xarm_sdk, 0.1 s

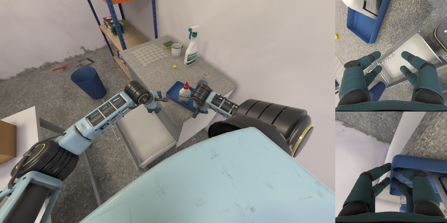R 289 -423 886, 3 -39 -92, 92 38 -13, 0, tips 19 -4 129, 19 8 128, -19 5 130, -19 -7 130. L 436 -200 954, 20 -43 -88, -67 59 -44, 42, tips 19 29 131, 19 -29 131, -19 -29 131, -19 29 131. Camera 108 -42 1459, 43 -30 -86, -57 -82 0
right.set_servo_cartesian([289.1, -422.8, 885.8, -171.9, 21.3, 115.2])
right.set_gripper_position(0)
right.move_thumb(18.8, -3.8, 129.1)
right.move_index(18.6, 8.5, 127.8)
right.move_middle(-18.6, 5.1, 129.8)
right.move_ring(-18.6, -7.3, 129.5)
left.set_servo_cartesian([436.1, -199.8, 954.0, -153.2, -9.5, -136.3])
left.set_gripper_position(319)
left.move_thumb(18.6, 28.9, 131.2)
left.move_index(18.6, -29.3, 130.6)
left.move_middle(-18.6, -29.3, 130.6)
left.move_ring(-18.6, 29.3, 130.6)

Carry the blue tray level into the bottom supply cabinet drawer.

right.set_servo_cartesian([291.6, -385.4, 885.0, -171.6, 20.8, 123.3])
right.move_thumb(18.7, 18.8, 114.2)
right.move_index(18.6, -22.5, 105.8)
right.move_middle(-18.6, -30.3, 100.0)
right.move_ring(-18.6, 27.0, 103.3)
left.set_servo_cartesian([434.7, -210.6, 938.9, -156.9, -3.2, -140.9])
left.set_gripper_position(323)
left.move_thumb(18.6, 29.1, 130.6)
left.move_index(18.6, -29.6, 130.7)
left.move_middle(-18.6, -29.6, 130.7)
left.move_ring(-18.6, 29.6, 130.7)
